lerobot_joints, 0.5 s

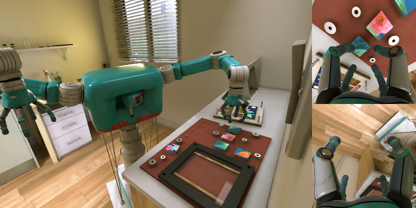R joints 86 119 -49 129 126 -101 -51, 272 -410 233, 0 0 -100, 0 100 0, 120, tips 0 -67 123, 66 0 123, 0 66 123, -66 0 123. L joints 88 83 -78 103 -79 85 -35, 472 382 87, 0 1 -100, 29 -96 -1, 55, tips 0 34 123, 34 0 123, 0 -34 123, -34 0 123. Torso joints 285. Base. Camera 899 -249 472, -82 42 -38, 48 87 -8
{"right_j1.pos": 85.8, "right_j2.pos": 118.6, "right_j3.pos": -49.4, "right_j4.pos": 129.1, "right_j5.pos": 126.5, "right_j6.pos": -101.4, "right_j7.pos": -51.3, "right_grip.pos": 95, "right_thumb_x.pos": 0.0, "right_thumb_y.pos": -66.9, "right_thumb_z.pos": 123.3, "right_index_x.pos": 66.4, "right_index_y.pos": 0.0, "right_index_z.pos": 123.4, "right_middle_x.pos": 0.0, "right_middle_y.pos": 66.5, "right_middle_z.pos": 123.4, "right_ring_x.pos": -66.4, "right_ring_y.pos": 0.0, "right_ring_z.pos": 123.4, "left_j1.pos": 88.3, "left_j2.pos": 82.9, "left_j3.pos": -77.9, "left_j4.pos": 102.8, "left_j5.pos": -79.2, "left_j6.pos": 85.0, "left_j7.pos": -34.8, "left_grip.pos": 43, "left_thumb_x.pos": 0.0, "left_thumb_y.pos": 34.2, "left_thumb_z.pos": 122.8, "left_index_x.pos": 33.9, "left_index_y.pos": 0.0, "left_index_z.pos": 122.9, "left_middle_x.pos": 0.0, "left_middle_y.pos": -33.9, "left_middle_z.pos": 123.0, "left_ring_x.pos": -33.7, "left_ring_y.pos": 0.0, "left_ring_z.pos": 122.7, "t1.pos": 284.9, "forward.pos": 0.0, "left.pos": 0.0, "turn_left.pos": 0.0}

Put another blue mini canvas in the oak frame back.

{"right_j1.pos": 85.8, "right_j2.pos": 118.6, "right_j3.pos": -49.4, "right_j4.pos": 129.1, "right_j5.pos": 126.5, "right_j6.pos": -101.3, "right_j7.pos": -51.3, "right_grip.pos": 95, "right_thumb_x.pos": 0.0, "right_thumb_y.pos": -67.1, "right_thumb_z.pos": 123.0, "right_index_x.pos": 66.3, "right_index_y.pos": 0.0, "right_index_z.pos": 123.5, "right_middle_x.pos": 0.0, "right_middle_y.pos": 66.4, "right_middle_z.pos": 123.5, "right_ring_x.pos": -66.3, "right_ring_y.pos": 0.0, "right_ring_z.pos": 123.5, "left_j1.pos": 88.5, "left_j2.pos": 71.0, "left_j3.pos": -78.2, "left_j4.pos": 98.0, "left_j5.pos": -82.2, "left_j6.pos": 84.0, "left_j7.pos": -27.9, "left_grip.pos": 43, "left_thumb_x.pos": 0.0, "left_thumb_y.pos": 33.4, "left_thumb_z.pos": 122.7, "left_index_x.pos": 34.0, "left_index_y.pos": 0.0, "left_index_z.pos": 122.9, "left_middle_x.pos": 0.0, "left_middle_y.pos": -33.6, "left_middle_z.pos": 122.9, "left_ring_x.pos": -33.9, "left_ring_y.pos": 0.0, "left_ring_z.pos": 122.6, "t1.pos": 284.9, "forward.pos": 0.0, "left.pos": 0.0, "turn_left.pos": 0.0}
